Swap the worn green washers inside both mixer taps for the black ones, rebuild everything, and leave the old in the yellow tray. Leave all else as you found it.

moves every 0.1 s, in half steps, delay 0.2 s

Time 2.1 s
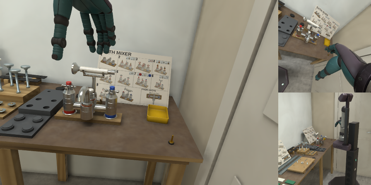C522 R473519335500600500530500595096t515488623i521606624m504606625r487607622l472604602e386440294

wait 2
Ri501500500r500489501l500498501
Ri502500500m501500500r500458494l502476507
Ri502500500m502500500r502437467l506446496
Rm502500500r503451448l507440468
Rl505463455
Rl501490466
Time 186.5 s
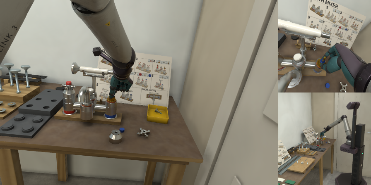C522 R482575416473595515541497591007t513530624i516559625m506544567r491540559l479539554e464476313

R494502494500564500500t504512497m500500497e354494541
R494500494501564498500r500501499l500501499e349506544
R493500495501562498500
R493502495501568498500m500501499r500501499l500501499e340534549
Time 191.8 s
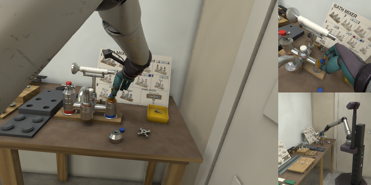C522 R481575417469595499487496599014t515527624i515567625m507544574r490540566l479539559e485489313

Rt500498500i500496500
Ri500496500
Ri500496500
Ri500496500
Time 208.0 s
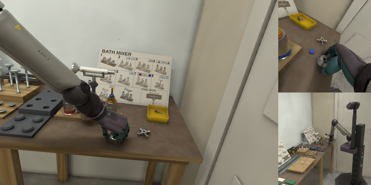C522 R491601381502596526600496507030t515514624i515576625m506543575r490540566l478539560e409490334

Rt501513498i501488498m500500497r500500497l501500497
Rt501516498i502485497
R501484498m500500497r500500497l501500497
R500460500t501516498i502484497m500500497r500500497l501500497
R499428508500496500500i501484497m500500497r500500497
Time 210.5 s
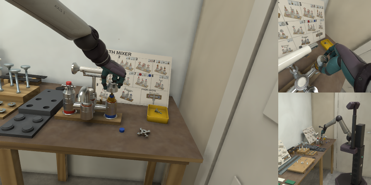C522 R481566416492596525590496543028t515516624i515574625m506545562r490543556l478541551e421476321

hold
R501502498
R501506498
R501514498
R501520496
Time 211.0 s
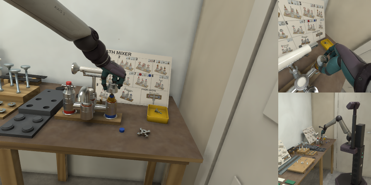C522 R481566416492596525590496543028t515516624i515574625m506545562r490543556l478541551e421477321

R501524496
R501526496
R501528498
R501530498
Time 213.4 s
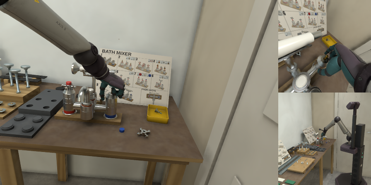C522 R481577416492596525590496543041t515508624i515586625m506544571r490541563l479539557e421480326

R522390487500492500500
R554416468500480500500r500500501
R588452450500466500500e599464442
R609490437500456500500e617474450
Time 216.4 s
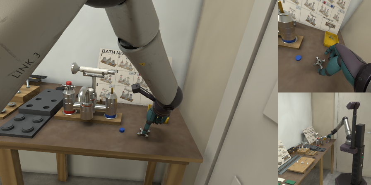C522 R520595394477597511530496595041t515509624i515585625m506544574r490541566l479539559e487488309

R491536501t500509500i500494500
R496528501t500502500i500495500
R498520499t500502500i500497500
Rt500502499i500495499
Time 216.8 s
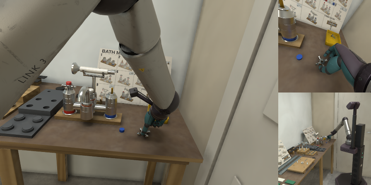C522 R519600394477597511530496595022t515521625i515573626m506544574r490541566l479539559e490491310

R499504497500500500500t501508498i501491498m500500498r500500498l500500499
Rt500501500i500501500m500500501r500500501l501500500
Ri500503501m500500501
Rl500500501
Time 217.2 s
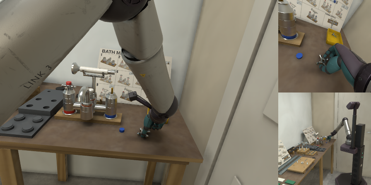C522 R519602394476597511530496595014t515526623i516566624m506544573r490541565l478539559e491492310

hold
Rt500505500i500495500
Ri500494500
Rt500505500i500494500
Rt500504500i500494500
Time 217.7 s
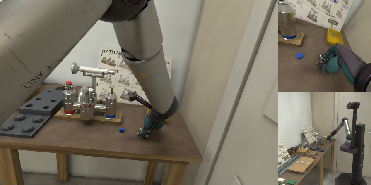C522 R519602394476597511530496595015t515526624i515568626m506544574r490541566l478539560e491492310

Rt500504500i500494500
Rt500503499i500495498
Rt501510497i502489496m500500497r500500497l501500498
Rt501516495i503484494
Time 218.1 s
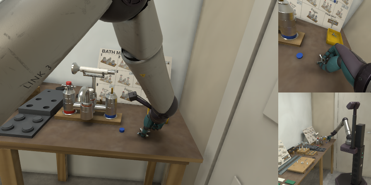C522 R519602394476597511530496595010t515529625i515563626m506544574r490541566l478539560e491492310

R498494499t501511497i502491497m500500497r500500497l501500497
R498474499t501508498i501493498m500500497r500500497
R496448501m500500497r500500497l500500498
R485416507500508500500m500500497r500500497l500500498
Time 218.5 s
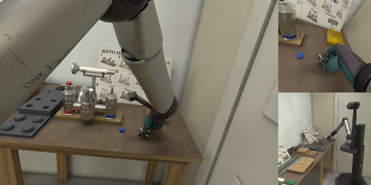C522 R519602394476597511530496595009t515529624i516562625m506544571r490541563l479539557e490491310

R469396515500514500500m500500497r500500497l500500498
R455384524500524500500t501509498i501492498m500500497l500501498
R443380529500528500500t501511497i501490497m500500497r500501497l500501498
R433384534500532500500t501512496i501488496m500500497l500501498
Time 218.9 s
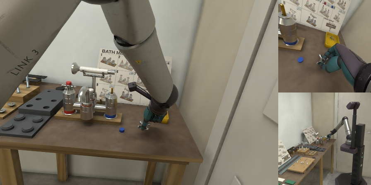C522 R516590396477597512534496594009t515529624i516562625m506544567r490540560l479540554e480483309

R423390538500532500500t502514496i502486496m500500497l500501498
R414404546500532500500t502516496i503484495m500501498r499501499
R403416553500532500500t502517495i503483494r499501499l500501499
R395434558500532500500
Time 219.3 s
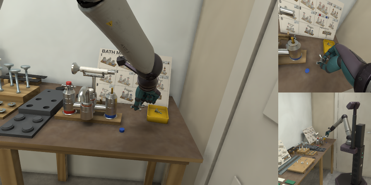C522 R506573402479597516549496587008t515530624i516562625m507544563r490541557l478541552e461474309

R391448561502532501500r500501499
R397466557502530501500
R411480549502524501500
R439490534500516500500
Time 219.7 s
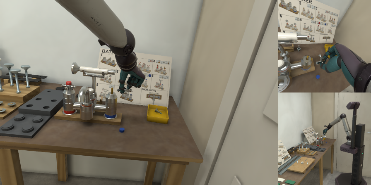C522 R491563411482597519563497577008t515530624i516562625m507545563r490542556l478542551e442471313

R466494518
hold
hold
hold
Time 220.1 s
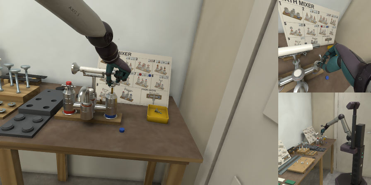C522 R481561416484597520570496572008t515530624i516562625m507545563r490543556l478542551e434472315

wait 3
R501500496
R503500497
hold
hold
R501498496
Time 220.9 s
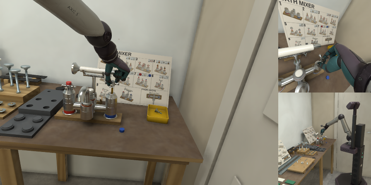C522 R481561416484597520570497572008t515530624i516562625m507545563r490543556l478542551e434472315

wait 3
R501502496
R501506496
R501514496
R501518496
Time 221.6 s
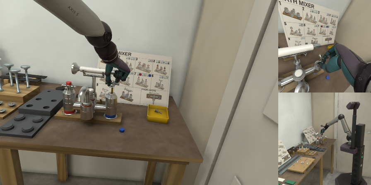C522 R481562416484597520570497572008t515530624i516562625m507545563r490543556l478542551e434472315

R501524496
R499526496
R499526497
R499524497
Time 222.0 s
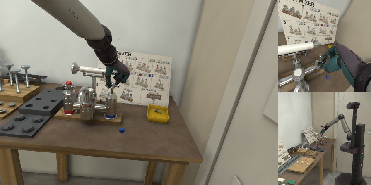C522 R481565416484597520570497571008t515530624i516562625m507545563r490543556l478542551e435473316

R501522498
R501516498
R501510498
hold
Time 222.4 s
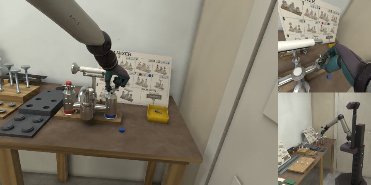C522 R481569416484597520570497572008t515530624i516562625m507545563r490543556l478542551e436474318

hold
hold
Rt502513496i502487496
Rt501504499i501496499
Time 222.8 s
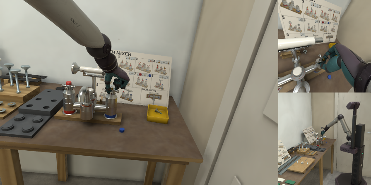C522 R481570416484597520570497571008t515530624i516562625m507545563r490543556l478542551e436474318

Rt500499500i500501500
Rt500497500i500503500
Rt500495500i500504500
Rt500493500i499507500m500498503r500500503l501498502
Rt500496500m500499506r500499504l500499503
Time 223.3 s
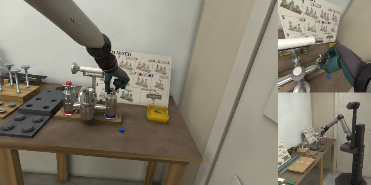C522 R481570416484597520570497572014t515527624i516566626m507545563r490543556l478542551e436474318

Rm500500506r500498507l501498505
R501496496m500500506r500499504l500499503
R501476496m500500505r500501503
R501456496i500499500m500499504r500500502l500500502
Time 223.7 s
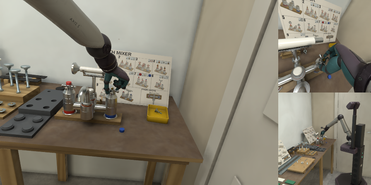C522 R481570416484597520570497572020t515523624i515571626m507544570r490541562l479540556e436474318

R501454498m500500502r500500502
Rm500500501
Rr500499501l500500502
Rr500499501
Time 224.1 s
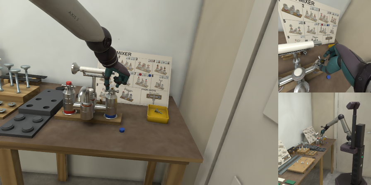C522 R481564416484597520570497571019t515522624i515571626m507543573r490541564l478539558e435472316

Rr500499501l501500501
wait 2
Rt500497501i500505501m499500505
Rt500486502i502516502m498505523
Rt500474501i505525501m498528544
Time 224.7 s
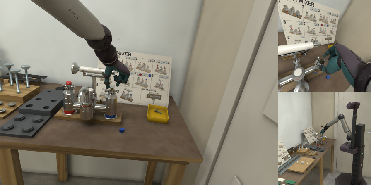C522 R481564416484597520570497571021t515522624i515572626m506543575r490540566l479539559e435472316

Rt500471498i504526498m501552543
Rt500480496i506518496m502551525
Rt500490497m501536506
Rt500496499m500517500
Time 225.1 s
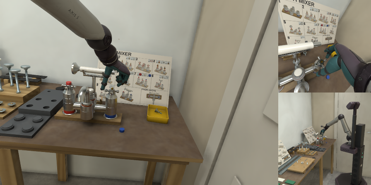C522 R481564416484597520570497571088t515492624i521601626m506589625r490540566l479539559e435472316

Ri501504499
hold
Rm500501500
R503498492500502500500t500505501i500495500m500493500
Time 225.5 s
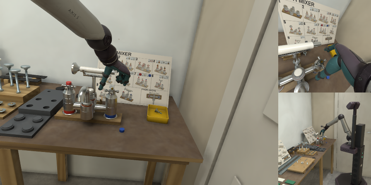C522 R481564416484597520570497571096t515488623i523604625m506606625r490540566l479539559e435472316

R520498469501508498500t500512501i500488500m500487500
R540500440499514497500t500514501i500489500m500488500
R559514417497522497500t500513500i500493498m500488500
R566532409495526496500t500512500i500491499m500488500
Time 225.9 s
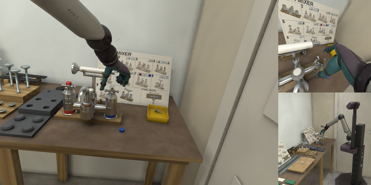C522 R483564413485597521572496569080t515499624i523592626m506595625r490540566l479539559e434472314

R557570423493530495500t500513500i500488500m500488500
R542602443493530495500t500513500i500487500m500488500
R527628459493530495500t500502500i500499500m500499500
R521634469493528495500t500507499i500497500m500497499r500500499l500500499
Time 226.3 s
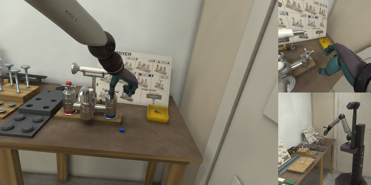C522 R492572400490597520581497558050t515514624i523580625m506580625r490540566l479539559e432472315

R516622474495526496500t500502500i500496500m500496500r500500501l500499500
R514602478495522496500t500503500m500496500r500500501
R508566484t500501500i500499500m501500500l500500501
R506536489t500509499i500496500m500497500r500501498l500501499
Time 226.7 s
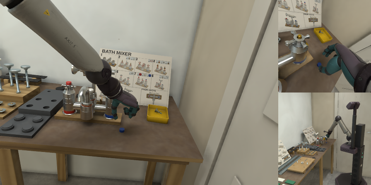C522 R495592396494598518589497546042t515518624i523576625m506575625r490540566l479539559e429481329

Rt500503500i500499500m500498500r500500499l500501500
Rt501509499i500495499m500494499r500500498l500500498
Rt500496500i500501500m500501500r500500501l500499501
R501498498t500495501
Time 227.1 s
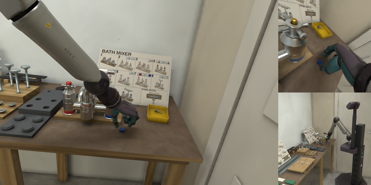C522 R496596395496598517590496543034t515524624i523573625m506573625r490540565l478540559e428483332

hold
hold
hold
R500496500
hold
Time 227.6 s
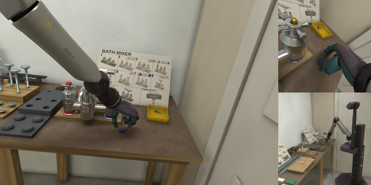C522 R496596395496598517590496543040t515519625i523574625m506575625r490540566l478539560e428483332

hold
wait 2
R499512502495500496500t500503499
R500524506489500494500t500509499i500497500m500497500r500500499l501501499
R497534509486502493500t500503499i501500500m500500501r499500500l501500500
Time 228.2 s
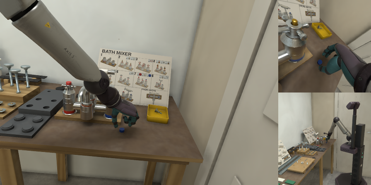C522 R496596395496598517590496543040t515519625i523574625m506575625r490540566l478539560e427484333

R499532508486502493500t500508499i500496500m500497500r500500499l500500499
R499526504487502493500t500498500i500498500m500497500r500500501l500500501
R499518502491500495500t500504500i500497500m500497499r500500499l500500499
Rt500497501i500501500m501500500r500500501l500500501
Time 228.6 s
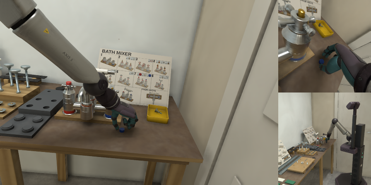C522 R496601397499600510590496543030t515527623i524572625m506573625r490540565l479539559e421490339

R501504498t500497501i500500501m500499500
R501502496498500499500i500500501
Rt500496500i500499500m500499500
Rt499495500
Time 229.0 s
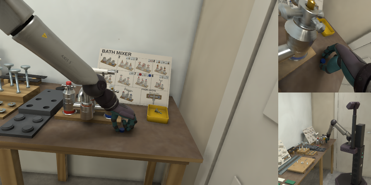C522 R496602397501600507590496543029t516526624i524571626m506570625r490540566l478539560e419492341

hold
Rt499501501i500494500m500496500
Ri500495500
Rt500503501i500494500m500496501
R501502498t500504500i500494500m500496500
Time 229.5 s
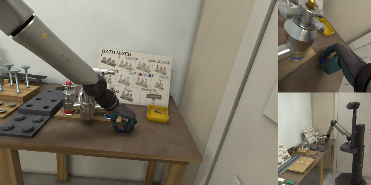C522 R496602397501600506590496543027t515525624i524567626m507568625r490540566l478539560e419493341

Rt500505500i500494500m500495500
Rt500506500i500494500m500494500
Rt500506500i500494500m500495500
Rt500507500i500494500m500495500
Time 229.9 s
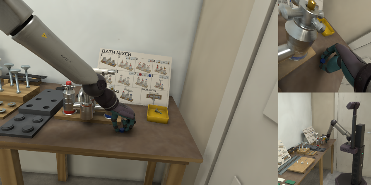C522 R496602397501600506590496543019t515527625i524560626m507562625r490540566l478539560e419492341

Rt500506498i500498499m500498499
Rt501511497i499497498m499497498r500500498l501500498
Rt501516495i498495497m499495497r500500497
Rt501516495i498494497r500500497l501501497
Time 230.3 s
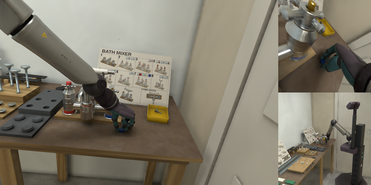C522 R496602397501600506590496543015t515528625i524557626m507559626r490540566l478539560e419492341

R501498496i499493498m500494498r500500497
R501476496r500500497l501500497
R501448498t501514496m500493497r500500497l500500498
R496412505500492500500r500500497l500500498
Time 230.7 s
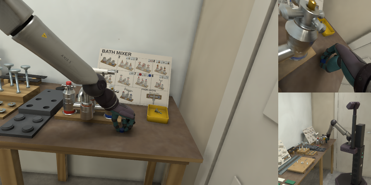C522 R496602397501600506590496543013t515531624i524557626m506560626r490540563l479540557e419492340

R492386510500486500500r500500497l500500498e492446438
R488370517500480500500e501438426
R484362520500476500500r500501498l500501498e505440421
R480362527500472500500e514442420
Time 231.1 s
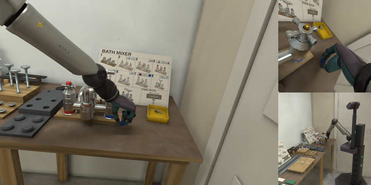C522 R495589398501600506588496547012t515531624i524557626m506560626r490540559l479540554e417485332

R473366533500468500500e517450428
R458390553500470500500i498492497r500501499l500501499
R442420573500470500500
R438458580500474500500
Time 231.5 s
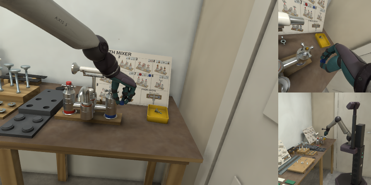C522 R492568402500600506580496559012t515531624i524557626m506560626r490541558l478541552e419477321

R443484571500478500500r499501499
R462498546
hold
hold
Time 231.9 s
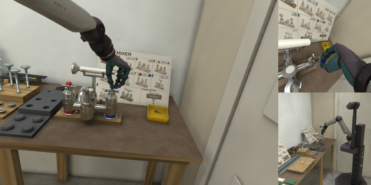C522 R482561414500600506572496570012t515531624i524557626m506560625r490542556l478541551e419478322

hold
hold
R500500500
R499502502
R499506502
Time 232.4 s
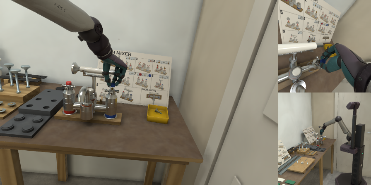C522 R481562416499600506570496571012t515531624i524557626m506560625r490542556l478542551e419478323

R500510500
R501512498
R501514498
R501512498
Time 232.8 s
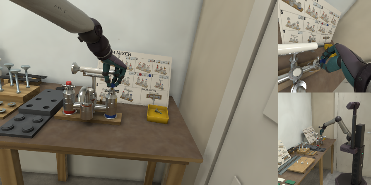C522 R480563417499600506570496571012t515531624i524557626m506560625r490542556l478542551e419479323

R503508499
hold
R501502498
hold
